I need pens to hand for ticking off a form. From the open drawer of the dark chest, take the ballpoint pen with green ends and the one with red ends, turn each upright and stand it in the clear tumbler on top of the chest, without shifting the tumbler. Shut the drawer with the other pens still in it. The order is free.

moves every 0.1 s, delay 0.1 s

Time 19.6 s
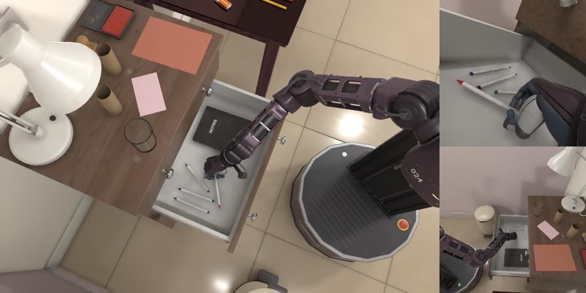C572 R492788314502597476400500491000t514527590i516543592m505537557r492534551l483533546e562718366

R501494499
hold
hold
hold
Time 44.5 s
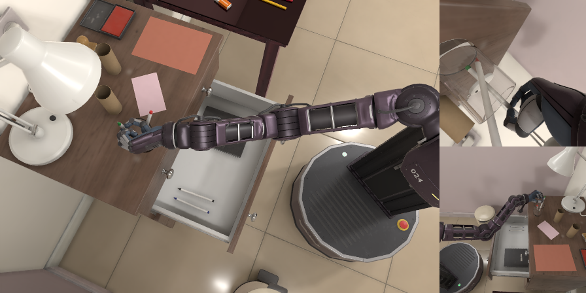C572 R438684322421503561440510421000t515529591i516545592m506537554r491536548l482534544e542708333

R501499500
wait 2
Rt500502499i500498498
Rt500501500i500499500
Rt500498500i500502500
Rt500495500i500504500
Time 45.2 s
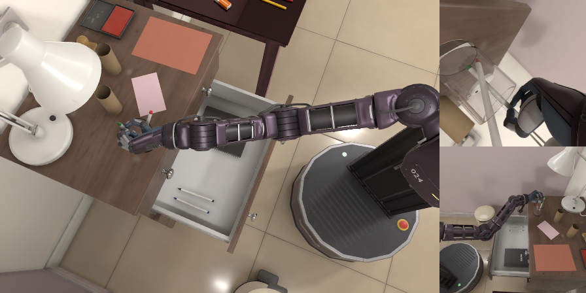C572 R438685322421503561440510421000t515529591i516545592m506537554r491536548l482534544e542708333

Rt500491500i499512500m500500502r500500501l500500501
Rm500499505r500498503
Rt500497500i499507500m500499506r500499502l501499505
Rr500498503l501499504
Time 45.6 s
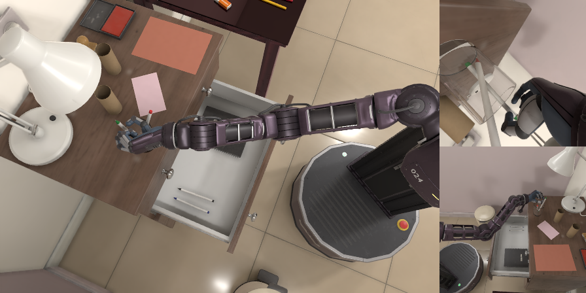C572 R438685322421503561440510421012t515521591i515555592m506537556r492535550l481534545e542708333

Rm499500503r500498503
Rt500501500m499500502
Rr500500502l500500501
Rm500500501l500500501
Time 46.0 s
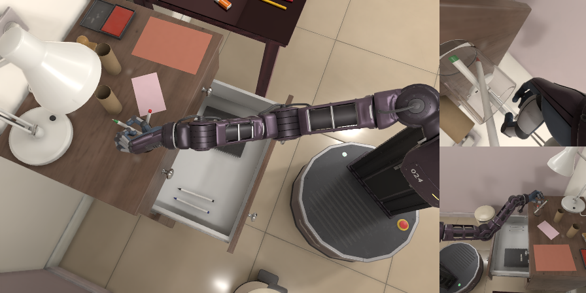C572 R438685322421503561440510421012t514522591i515557592m505536562r492533554l482533549e542708333

R503496498499500500500l500500501
R506492497498500499500r500501501
R512490493496500498500
R519490489493501497500
R528497486490501497500
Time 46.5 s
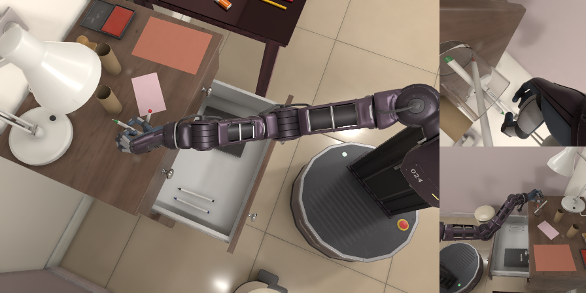C572 R440682321421505561440509421012t515522591i515557592m505536562r492534555l482533550e542708333

R536506485488500497500
R542517486488499497500
R546525488488499497500
R547529491488499498500
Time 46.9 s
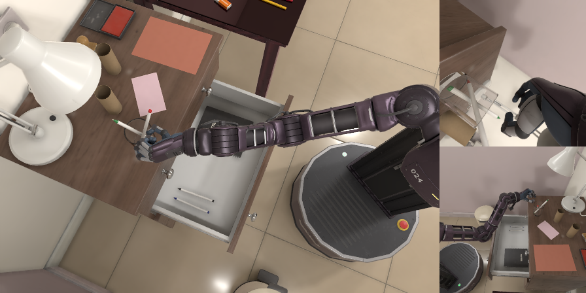C572 R453685315421518559440499420012t515522591i515557592m505536562r492534555l482533550e547716331

R548532493488499498500e537538499
R547533494489498498500e541536500
R547534496490498498500e543534502
R547535498491498498500e546531505
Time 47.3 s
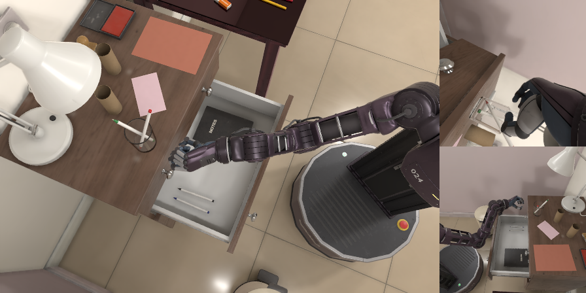C572 R471698312420529553442488419012t515522591i515557592m505536562r492534555l482533550e561730331

R547535499491498497500
R546534500491498497500
R546535501491498497500e551518520
R546536502491498497500e553513525
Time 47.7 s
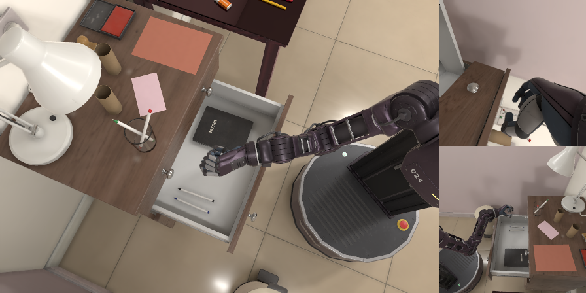C572 R489712311420539546444479420012t515522591i515557592m505536562r492534555l482533550e580742333

R545535503491498496500e552507530
R545536503491499495500e552502532
R545536504492499495500e551498533
R544536505492499494500e549493534
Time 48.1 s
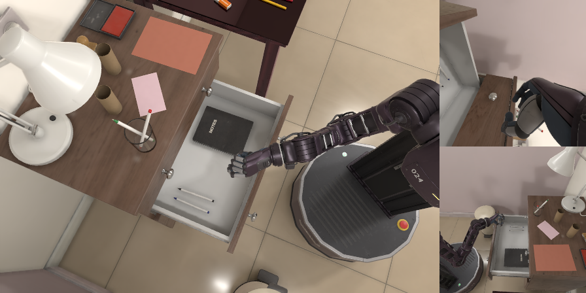C572 R508726312421548538445472421012t515522591i515557592m505536562r492534555l482533550e601745345

R542536506492500493500e546488534
R542536506492500493500e544483532
R542537507492500492500e544482526
R541538508491501491500e541480523
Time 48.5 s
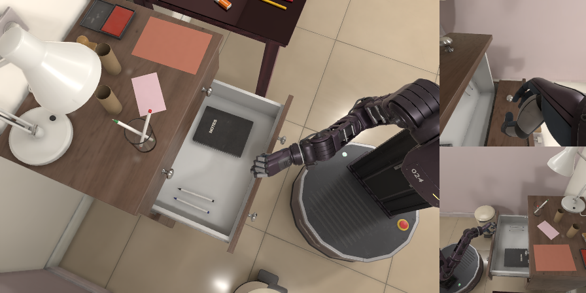C572 R525741315425559532443468425012t515522591i515557592m505536562r492534555l482533550e621741358

R538539509491502489500e535479521
R536541510492502488500e529479519
R535542511492503486500e522480519
R529540511492503486500e516484514
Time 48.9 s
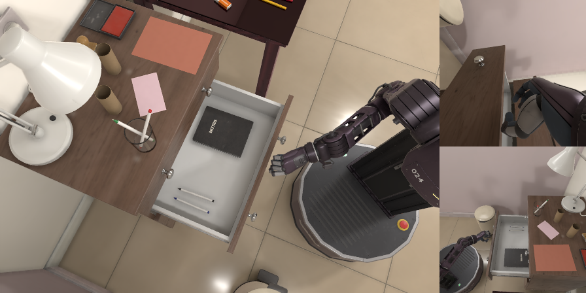C572 R541757318435572525437468430012t515522591i515557592m505536562r492534555l482533550e636733366

R522538511493504487500e510489509
R513532509495503489500e504495504
R505525506497502492500e498499503
R500516504498502495500e495501502
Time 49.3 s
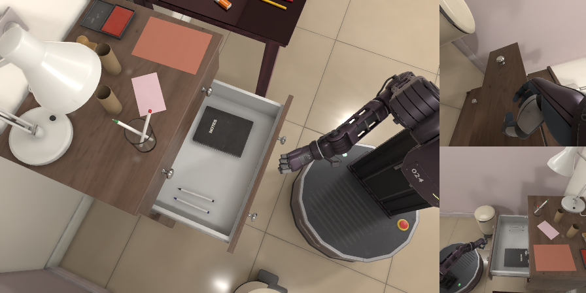C572 R551772322450584520429473436012t515522591i515557592m505536562r492534555l482533550e641728370

R499507501
hold
hold
hold
hold
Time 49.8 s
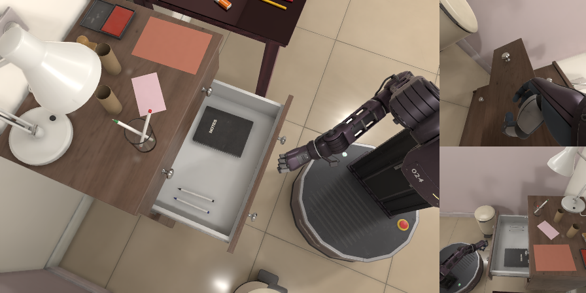C572 R552777324454587519426475437012t515522591i515557592m505536562r492534555l482533550e639728370

R499500499
R498501499
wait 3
R496499501
R493499503501499500500
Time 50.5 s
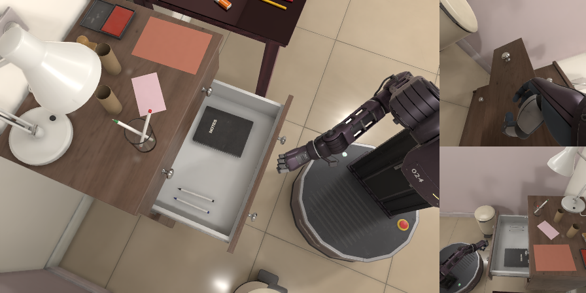C572 R551777324454587519426475437012t515522591i515557592m505536562r492534555l482533550e639729370

R490499504
R490500504
R490500503
R490500503
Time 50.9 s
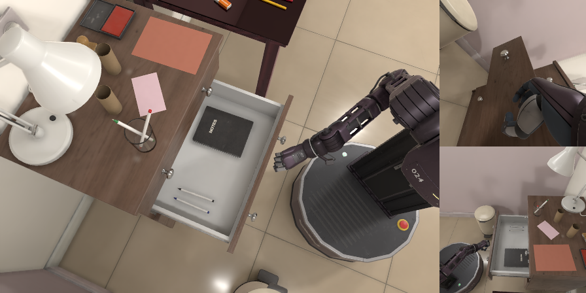C572 R548777325454586519427475436012t515522591i515557592m505536562r492534555l482533550e635729373

R490500504
R489500504500500501500
R486500505l500500501
R483500507501500501500
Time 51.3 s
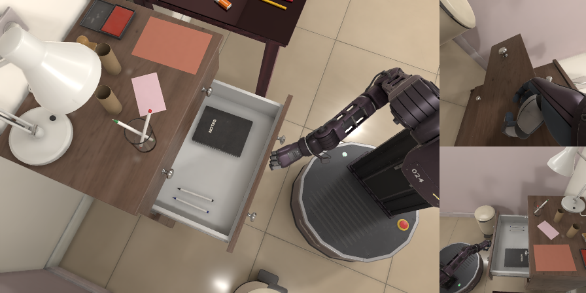C572 R544777327453586520427475436012t515522591i515557592m505536562r492534555l482533549e632729374

R478500509501500502500
R472500511501500502500
R462500515501500503500
R453500519502500504500
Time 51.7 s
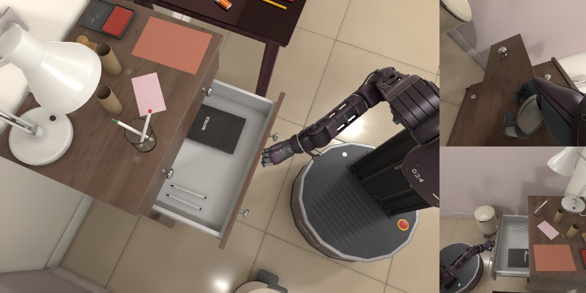C572 R536777330451584520428473436012t515522591i515557592m505536562r492534555l483533549e626730375

R448500521502500505500l499500502
R446499522502500505500r500500501
R446499522502500505500
R445499522502500505500
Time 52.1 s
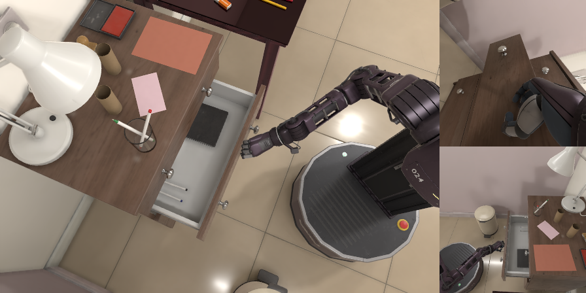C572 R517777338445580523430470435012t515522591i515557592m505536562r492534555l482532550e612730378

R446499522502500505500l499501501
R448498521502500505500
R454498519502500504500
R463498515502500503500
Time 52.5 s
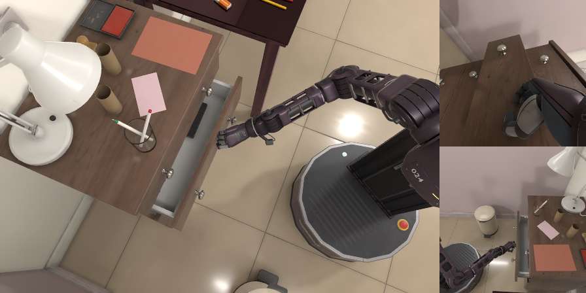C572 R496777347439575525432467435012t515522591i515557592m505536562r492533555l482533551e596729377

R473499511502500502500
R479499508501500502500
R484500506l500500499
R487500505500500501500
